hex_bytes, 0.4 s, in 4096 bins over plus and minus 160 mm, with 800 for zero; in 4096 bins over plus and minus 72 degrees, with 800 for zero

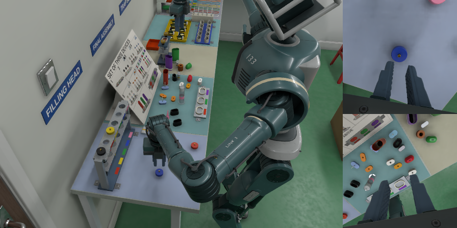R 42 673 1330, 1 100 0, 50 0 86, 32. L -43 911 695, -1 100 0, 100 1 1, 20. Base. Camera 991, 0 69 73, 100 0 0

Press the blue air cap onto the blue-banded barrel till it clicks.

800800800800800800B5980D7FF897800800800D10800800800
